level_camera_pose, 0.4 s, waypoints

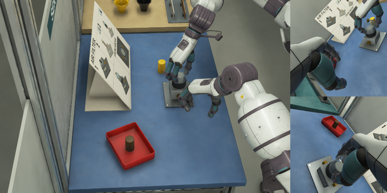R 157 1155 1267, 0 100 0, -76 0 -65, 46, tips 21 24 153, 30 90 154, 5 90 154. L 205 1064 993, 1 100 0, 87 -1 -50, 60, tips 21 -18 153, 30 -99 154, 6 -98 154. Camera 2126, 1 71 70, 100 -1 0
R539789567500600500424500435046t500500500i500500500m500500500 L551766498501600500587499450060t500500500i500500500m500500500

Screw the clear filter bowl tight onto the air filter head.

R539789566500600500400500503031t504537490i500476494m501486496 L551766498500600499587499450060i500499500
